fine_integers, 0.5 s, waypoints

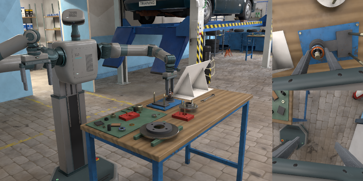R 325 -455 297, 0 0 -100, 0 -100 0, 128. L 523 484 71, 0 0 -100, 0 -100 0, 50. Base. Camera 1610 -1095 621, -65 71 -27, 75 67 -3
32491,-45517,29726,-31409,-8,13,12800,52315,48417,7075,-31392,-55,-43,5023,0,0,0

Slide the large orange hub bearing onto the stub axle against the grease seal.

32504,-45510,29724,-31408,-6,-4,12800,52293,48357,5727,-31389,-53,-62,4240,4,10,-1
